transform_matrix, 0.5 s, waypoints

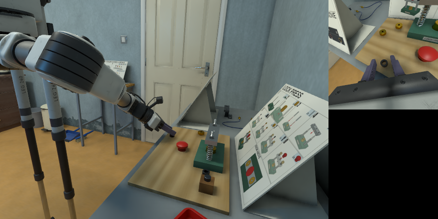R 591 373 41, 56 59 -58, 73 -68 1, 40. Base. Camera 901 -260 352, -46 84 -29, 87 49 4
matrix: 0.396 0.729 0.558 0.591 0.429 -0.685 0.589 0.373 0.812 0.006 -0.584 0.041; gripper: 0.040
base: 0.000 0.000 0.000

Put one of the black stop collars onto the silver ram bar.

matrix: 0.397 0.728 0.559 0.594 0.428 -0.686 0.589 0.377 0.812 0.006 -0.583 0.029; gripper: 0.017
